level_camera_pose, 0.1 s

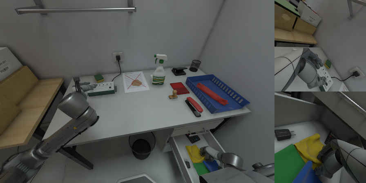R 556 961 236, 4 100 -9, -38 10 92, 27, tips 15 29 134, 25 73 135, 6 73 135, -11 73 131. L -266 369 450, 34 36 87, 94 -21 -28, 34, tips 14 -25 134, 25 -75 135, 6 -76 135, -11 -77 131. Base. Head -11 43. Camera 1296, 0 68 73, 100 0 0
R639740309504600491462510592027t500500500i500500500m500500500r500500500 L434592362534536587594479472034t500500500i500500500m500500500r500500500 B500500500 E500500

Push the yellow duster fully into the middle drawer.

Rt500501499i500500501 Lt499501500
